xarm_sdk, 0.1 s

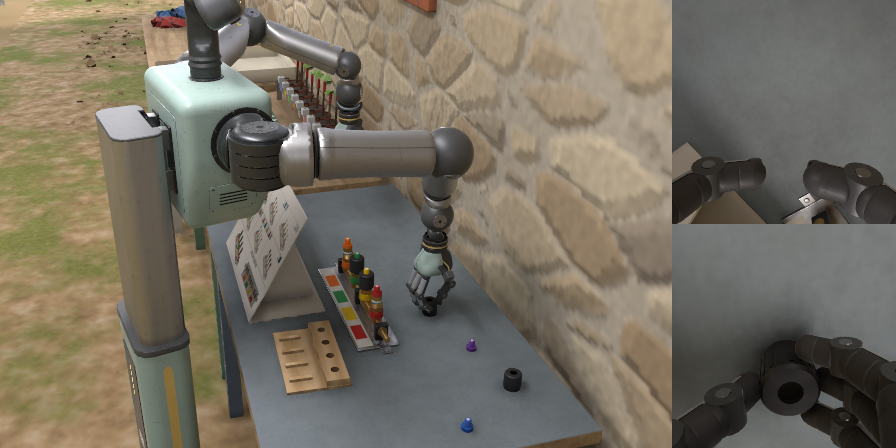R 532 -139 36, -1 -1 -100, -100 10 1, 30, tips 0 -21 144, 23 16 145, 0 26 148, -23 17 145. L 559 345 199, 1 0 -100, 63 -77 1, 20, tips 0 20 129, 23 -102 129, 0 -18 130, -23 -102 129. Base. Camera -346 -1374 1006, 40 80 -45, 89 -45 0
right.set_servo_cartesian([532.4, -138.5, 36.5, 179.5, -0.4, -95.5])
right.set_gripper_position(201)
right.move_thumb(0.0, -21.4, 143.9)
right.move_index(23.0, 16.1, 145.0)
right.move_middle(0.0, 26.1, 147.5)
right.move_ring(-23.0, 16.8, 144.9)
left.set_servo_cartesian([559.4, 345.3, 198.5, 179.6, -0.2, 39.3])
left.set_gripper_position(134)
left.move_thumb(0.0, 19.9, 129.0)
left.move_index(23.0, -102.3, 129.1)
left.move_middle(0.0, -17.6, 130.4)
left.move_ring(-23.0, -102.5, 129.2)
base.move(0.0, 0.0, 0.0)

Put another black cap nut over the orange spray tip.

right.set_servo_cartesian([532.2, -138.3, 39.2, 179.5, -0.4, -95.5])
right.set_gripper_position(103)
right.move_thumb(0.0, -16.3, 142.9)
right.move_index(23.0, 16.3, 145.2)
right.move_middle(0.0, 14.6, 144.5)
right.move_ring(-23.0, 17.8, 145.0)
left.set_servo_cartesian([559.4, 345.4, 198.5, 179.6, -0.2, 39.3])
left.set_gripper_position(136)
left.move_thumb(0.0, 20.0, 129.1)
left.move_index(23.0, -102.5, 128.8)
left.move_middle(0.0, -17.8, 130.3)
left.move_ring(-23.0, -102.4, 129.3)
base.move(0.1, 0.0, 0.0)
